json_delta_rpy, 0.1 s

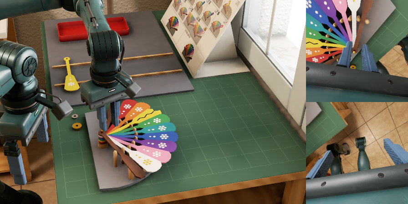R 385 -158 196, 0 0 -100, 0 -100 0, 110. L 477 77 109, 0 1 -100, -73 -69 -1, 22. Base. Camera 715 -800 808, -12 81 -58, 99 15 0

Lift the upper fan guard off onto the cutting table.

{"left": {"position": {"x": 0.2, "y": -0.6, "z": -6.6}}}
